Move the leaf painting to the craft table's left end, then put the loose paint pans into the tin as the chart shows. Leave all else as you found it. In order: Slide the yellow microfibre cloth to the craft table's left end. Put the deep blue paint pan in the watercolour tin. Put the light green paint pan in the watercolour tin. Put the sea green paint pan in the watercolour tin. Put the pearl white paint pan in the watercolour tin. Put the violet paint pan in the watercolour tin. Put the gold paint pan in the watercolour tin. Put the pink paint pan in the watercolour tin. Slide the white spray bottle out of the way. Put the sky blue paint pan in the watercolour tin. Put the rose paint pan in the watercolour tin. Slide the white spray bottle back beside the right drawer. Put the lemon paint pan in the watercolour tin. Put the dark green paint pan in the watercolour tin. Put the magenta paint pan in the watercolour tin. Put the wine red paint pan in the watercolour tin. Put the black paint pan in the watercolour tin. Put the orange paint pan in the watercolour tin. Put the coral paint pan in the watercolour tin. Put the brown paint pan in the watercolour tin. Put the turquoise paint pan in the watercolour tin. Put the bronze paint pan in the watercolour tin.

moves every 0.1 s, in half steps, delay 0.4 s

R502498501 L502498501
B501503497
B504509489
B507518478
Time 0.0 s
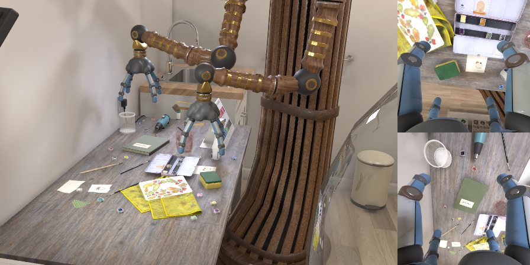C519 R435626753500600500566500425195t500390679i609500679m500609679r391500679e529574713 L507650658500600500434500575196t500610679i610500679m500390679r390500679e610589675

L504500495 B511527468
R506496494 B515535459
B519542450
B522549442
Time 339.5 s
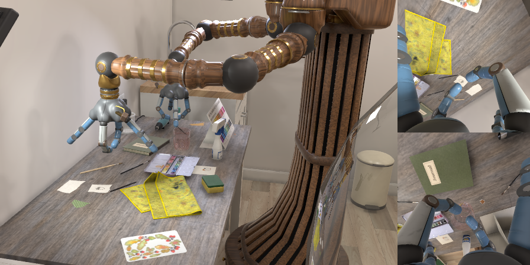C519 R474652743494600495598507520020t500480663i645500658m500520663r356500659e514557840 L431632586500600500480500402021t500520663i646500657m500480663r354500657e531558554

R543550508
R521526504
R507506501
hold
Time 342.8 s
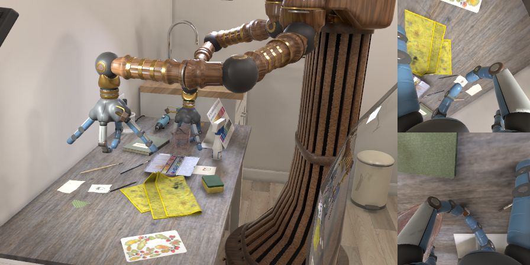C519 R490684751495600494589507546012t500485663i639500663m500517663r358500661e525573846 L431632586500600500480500402021t500520663i646500657m500480663r354500657e530558554

R499462503
R491440504
R477416503
R470394500
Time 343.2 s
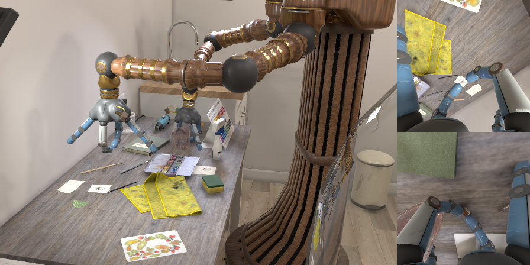C519 R490684751495600494589507546012t500485663i638500664m500517663r359500662e525573847 L431632586500600500480500402021t500520663i646500657m500480663r354500657e530558554

R455394486500510500500
R437414464500524500500
R420452440499540498500
R409492423499556498500
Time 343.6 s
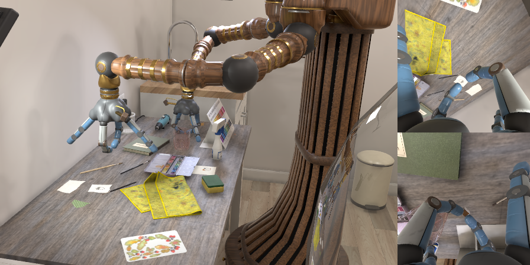C519 R487671752495600493589508546012t500485663i637500665m500517663r359500662e524565848 L431632586500600500480500402021t500520663i646500657m500480663r354500657e530558554

R408516415502564499500e427538400
R413520417502568499500e435536397
R422520424501570502500e445534400
R430520432501570502500e456534406
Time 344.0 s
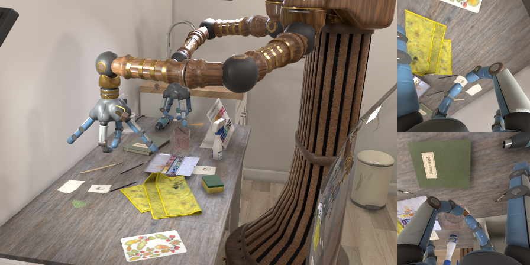C519 R473653744494600494595507529012t500485663i637500666m500517663r359500662e516557842 L431632586500600500480500402021t500520663i646500657m500480663r354500657e530558554

R434520437501570502500e463534407
R435522439499570503500e469534407
R435524439499570503500e472530403
R437526438499570503500e478530401
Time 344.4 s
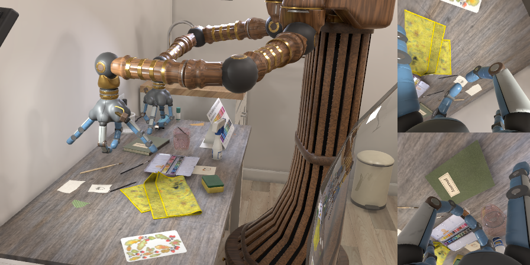C519 R454657727494600498598505479012t500485663i637500666m500517663r359500662e501565821 L430632586500600500480500402021t500520663i646500657m500480663r354500657e530558554

R445542441499558503500e484534400
R457568444499538503500e490538400
R471576452499520503500
R482568462500508504500
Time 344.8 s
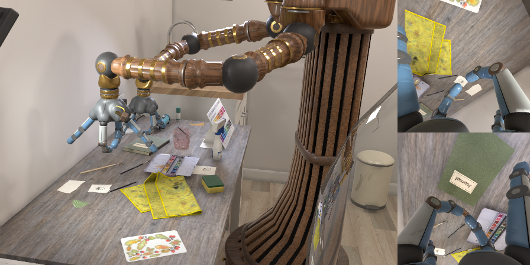C519 R440661715495600501577505437012t500485663i637500666m500517663r359500662e494571800 L431632586500600500480500402021t500520663i646500657m500480663r354500657e531558554

R489548479
R498530494
R501516502
R503508503
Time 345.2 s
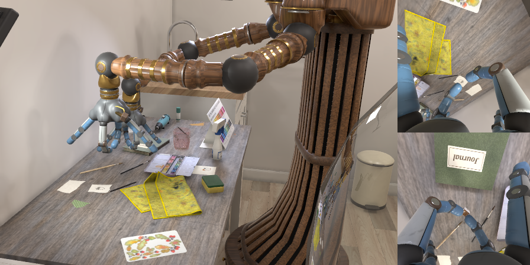C519 R428675700497600503548504412012t500485663i637500666m500517663r359500662e492579780 L430632586500600500480500402021t500520663i646500657m500480663r354500657e531558554

R502506504
R501504502
R503502501
hold
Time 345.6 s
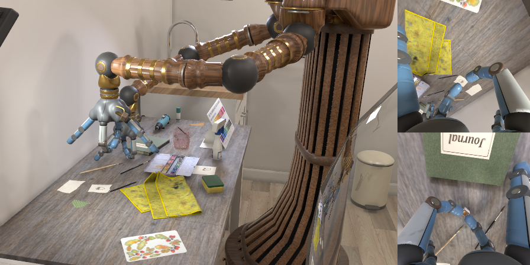C519 R427683697496600503547505412012t500485663i637500666m500517663r359500662e492583774 L431632586500600500480500402021t500520663i646500657m500480663r354500657e531558554

hold
Ri503500498m499499499
Rt500501500i501500499m500499500
Rt500499500i499500500m500501500
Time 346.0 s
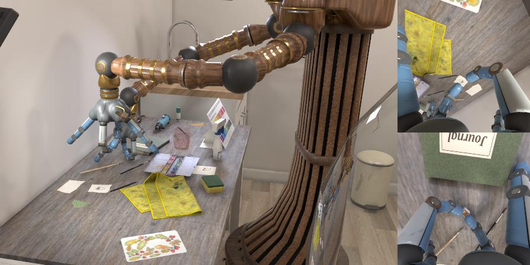C519 R427684697495600503547505412012t500485663i637500666m500517663r359500662e493583774 L430632586500600500480500402021t500520663i646500657m500480663r354500657e531558554

Rt500498500i499500501
Rt500497500m500503500
Rt500495500i504500498m500503500r498500498
Ri506500495r497500497
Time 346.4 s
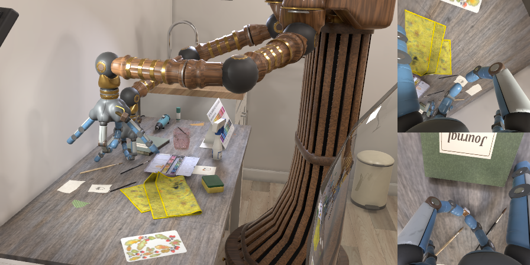C519 R427684697495600503547505412012t500485663i637500665m500517663r359500662e493583774 L431632586500600500480500402021t500520663i646500657m500480663r354500657e531558554

Ri507500494r496500496
R503494501i506500495
R503486501
R501474502500504500500i502500498r497500497
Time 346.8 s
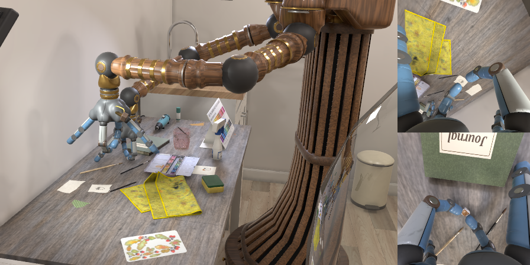C519 R427684697495600503547505412019t500481663i638500664m500519663r359500662e493583774 L431632586500600500480500402021t500520663i646500657m500480663r354500657e531558554

R502464504499528498500e493484494
R503460501497554499500r497500497
R501462502498566501500i503500497r497500497
R503466501498568501500r497500497
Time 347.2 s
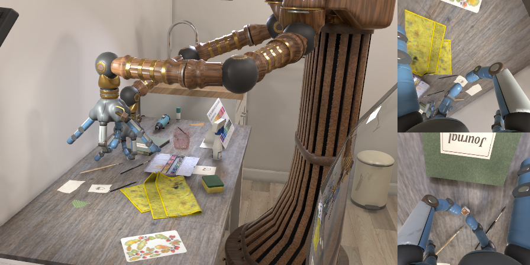C519 R427682697495600503546505412021t500479663i645500658m500520663r359500662e493583774 L430632586500600500480500402021t500520663i646500657m500480663r354500657e531558554

R503470501497568499500e498496490
R503472501497568499500r495500496e499496492
R501472502498568501500e500498494
R501474502498568501500r494500495e499500492
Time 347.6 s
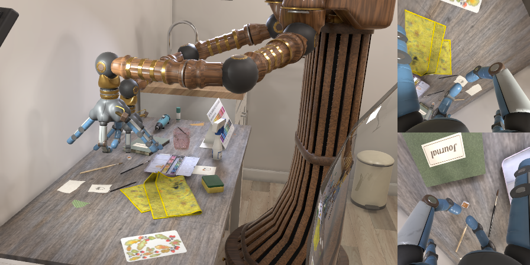C519 R426674697496600504507504400021t500479663i643500660m500520663r362500664e492580776 L431632586500600500480500402021t500520663i646500657m500480663r354500657e531558554

R501484502498568501500r495500496e500504489
R503498501498566501500r496500496e503512486
R503518503498566501500
R503530503501562502500
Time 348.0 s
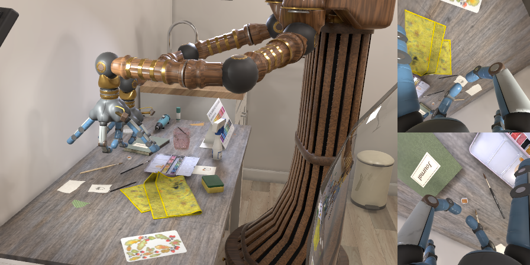C519 R427669697498600503456502410021t500479663i643500660m500520663r359500662e492580777 L431632586500600500480500402021t500520663i646500657m500480663r354500657e531558554

R503524501501536502500
hold
R502498504498502501500
hold
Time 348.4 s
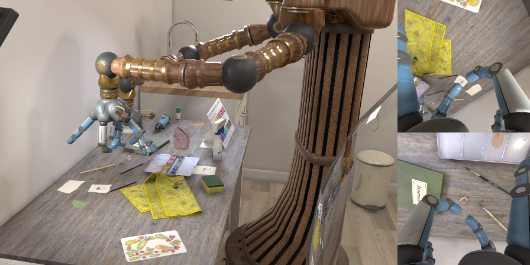C519 R426670697499600503417501444021t500479663i643500660m500520663r355500658e492582776 L431632586500600500480500402021t500520663i646500657m500480663r354500657e531558554

hold
hold
hold
R505516502500504500500
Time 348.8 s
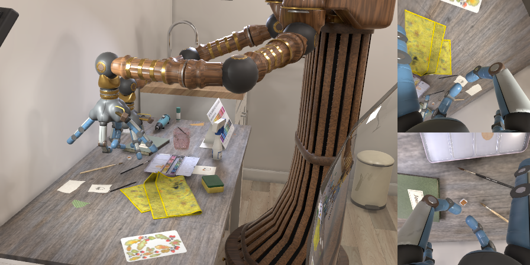C519 R426672697499600503411500454021t500479663i643500660m500520663r354500658e493585775 L431632586500600500480500402021t500520663i646500657m500480663r354500657e531558554

R506534504500510500500
R504542505500510500500e505514481
R503538503501508502500
R503532503501506502500
R503524503
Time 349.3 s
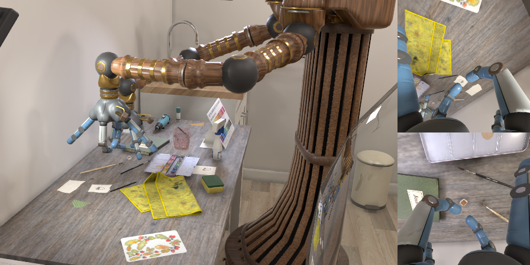C519 R427674697499600503411500455021t500479663i643500660m500520663r354500658e494586775 L431632586500600500480500402021t500520663i646500657m500480663r354500657e531558554

R502510504
R503502501
hold
hold
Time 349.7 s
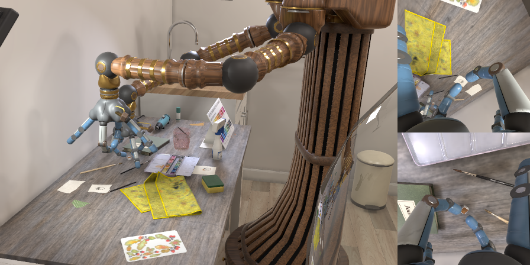C519 R427683698499600504408501461021t500479663i643500660m500520663r354500658e495589773 L430632586500600500480500402021t500520663i646500657m500480663r354500657e531558554

Rt500503500i503500497m500497500
Rt500506500m500495500
Rm500495500
Rt500506500i503500497m500495500
Rt500506500m500495500
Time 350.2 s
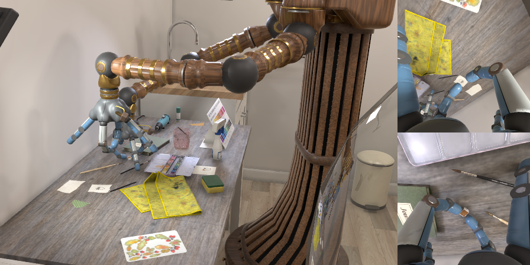C519 R427684698499600504408500461021t500479663i643500660m500520663r354500658e495590772 L431632586500600500480500402021t500520663i646500657m500480663r354500657e531558554

Rt500501499m500499499
Rt500501498i502500498m500497497r503500503
Ri500500499r505500505
Ri500500499r506500505
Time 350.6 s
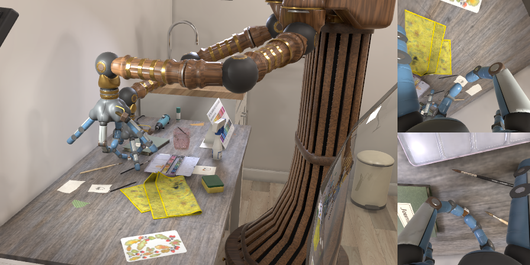C519 R427684698499600504408500461009t500486664i643500661m500515664r354500658e495590772 L431632586500600500480500402021t500520663i646500657m500480663r354500657e531558554

Ri501500499r504500503
hold
R503496503i503500497r502500502
R503486503
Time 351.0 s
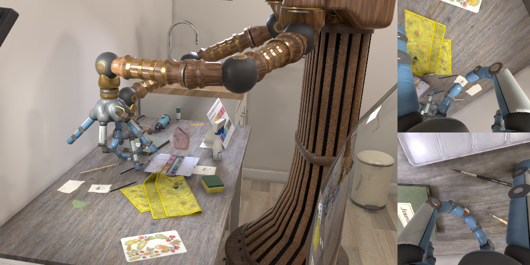C519 R427684698499600504408500461009t500486663i639500663m500515663r357500661e495590772 L430632586500600500480500402021t500520663i646500657m500480663r354500657e531558554

R504474500500498500500
R517462495498490501500r498500498
R535456490496480502500
R559456481496464502500e497486534
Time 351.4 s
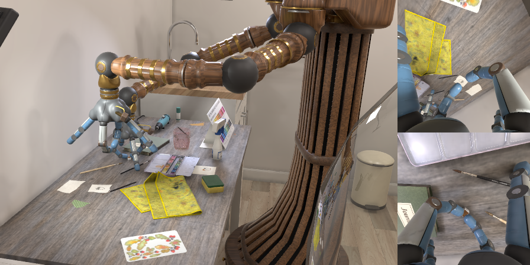C519 R427684698499600504408500461009t500486663i637500665m500515663r361500663e495590772 L431632586500600500480500402021t500520663i646500657m500480663r354500657e531558554

R578462474494452502500
R585474470493444503500
R587488470492442501500
R587500470493442499500e507506517
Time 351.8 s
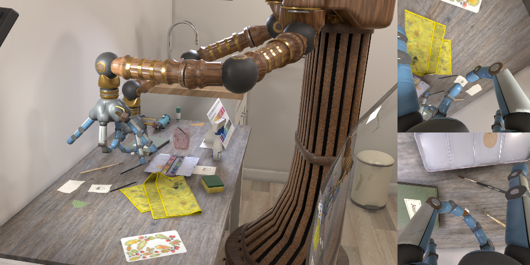C519 R432676696497600502413498451009t500486663i635500667m500515663r363500665e495588777 L430632586500600500480500402021t500520663i646500657m500480663r354500657e531558554

R586508468492442497500e505506511
R581516470492448497500e507512506
R576526474493456499500e508518499
R559528480495468498500
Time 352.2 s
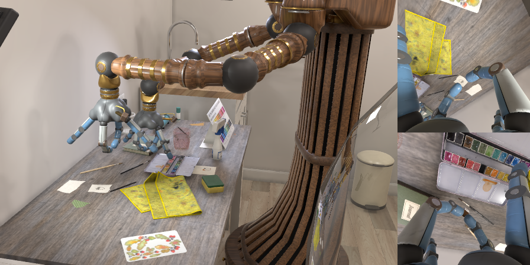C519 R451671688495600495442493419009t500486663i635500667m500515663r363500665e496588786 L431632586500600500480500402021t500520663i646500657m500480663r354500657e531558554

R540526487497480497500
R521514493
hold
hold
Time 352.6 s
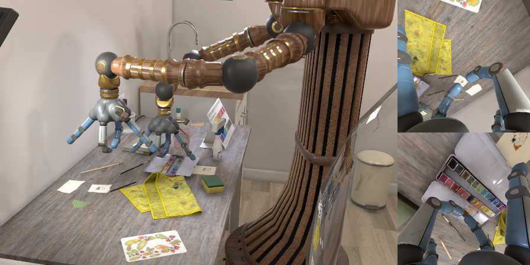C519 R468676682498599489475489404009t500486663i635500667m500515663r363500666e498590789 L431632586500600500480500402021t500520663i646500657m500480663r354500657e530558554

hold
hold
hold
hold
R507502501489500500500
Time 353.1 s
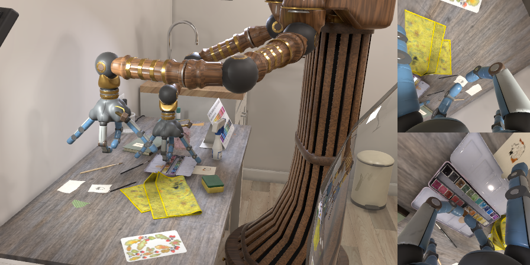C519 R471679680500599488480488403009t500486663i635500667m500515663r363500666e499593788 L430632586500600500480500402021t500520663i646500657m500480663r354500657e530558554

R513506501482500499500
R510508504486500497500
R503508503
R503506501498500501500
R503504501
R502502506
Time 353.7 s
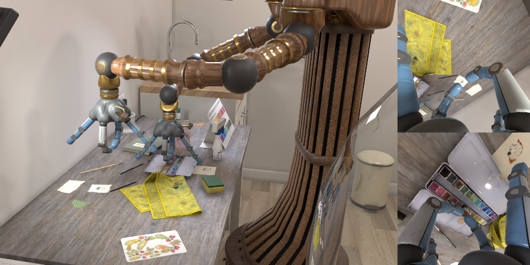C519 R472679680500599483480483403009t500486663i635500667m500515663r363500666e501595792 L430632586500600500480500402021t500520663i646500657m500480663r354500657e530558554

R502500510502500499500
R502500506508500499500
R500500500513500499500
R497500499510500498500
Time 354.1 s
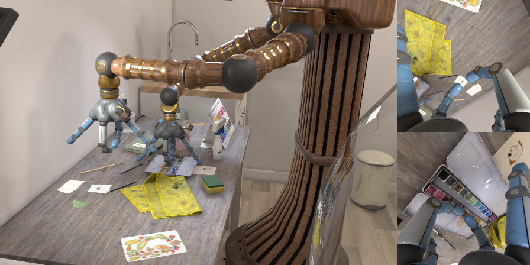C519 R473681680501598479480479404009t500486663i635500667m500515663r363500666e503597794 L430632586500600500480500402021t500520663i646500657m500480663r354500657e530558554

R496498502
R497498503
hold
R501500502
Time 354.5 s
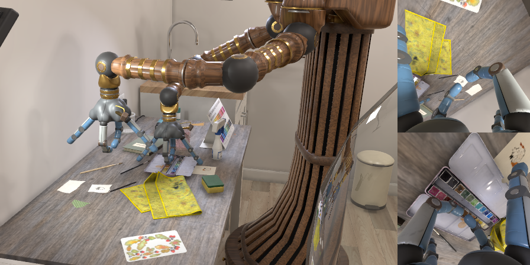C519 R473682681502599484480484403009t500486663i635500667m500515663r363500666e501596791 L431632586500600500480500402021t500520663i646500657m500480663r354500657e530558554

R503502501501500502500
R502502499505500502500
R504500498512500503500
R505500496517500504500e479478457
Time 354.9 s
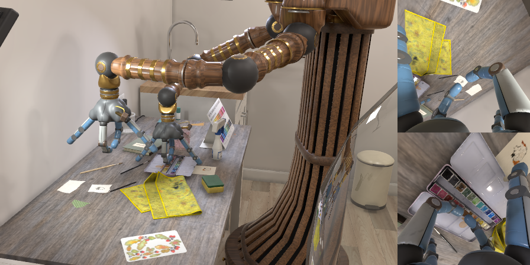C519 R472682681503599486480486403009t500486663i635500667m500515663r363500666e501595790 L431632586500600500480500402021t500520663i646500657m500480663r354500657e530558554

R504498494517500504500
R503496497512500502500
hold
hold
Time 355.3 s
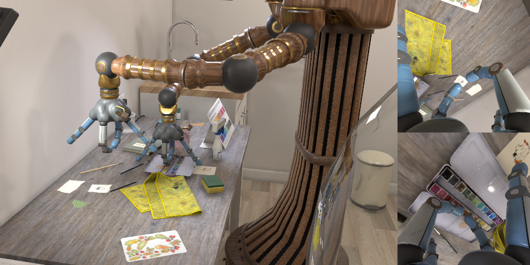C519 R472682681501600490480491402009t500486663i635500667m500515663r363500666e500594787 L431632586500600500480500402021t500520663i646500657m500480663r354500657e530558554

hold
R501498502t500501499i505500496m501498499r497500498
Ri502500499m500499500r499500499
Rt500499500i501500500m500501500r501500500
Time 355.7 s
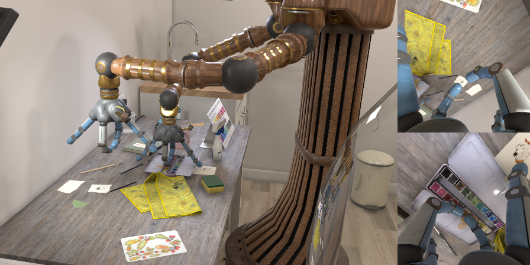C519 R472682680500600499480499402009t500486663i635500667m500515663r363500666e497591781 L430632586500600500480500402021t500520663i646500657m500480663r354500657e530558554

Rt500498500m500502500r501500501
Rt500497500i499500501
Rt500494500i505500496m500505500r495500497
Ri507500494r494500495
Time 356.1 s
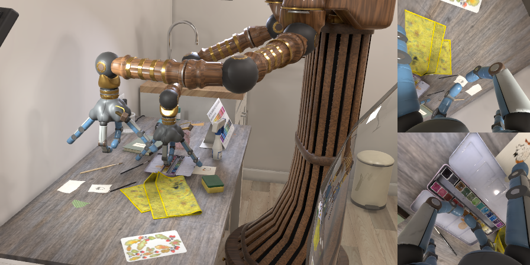C519 R472682680500600499480499402009t500486663i636500666m500515663r362500665e497591781 L431632586500600500480500402021t500520663i646500657m500480663r354500657e530558554

Rt500497500i507500494r493500494
R503496501i506500495r495500495
R503486501i505500496r497500497
R501474502
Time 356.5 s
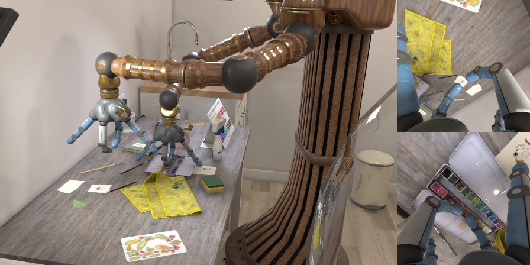C519 R472682680500600499480499402015t500483663i636500666m500517663r362500665e497591781 L431632586500600500480500402021t500520663i646500657m500480663r354500657e530558554

R498460501
R497450497
R482448484503500501500i501500499
R468454470e481466456
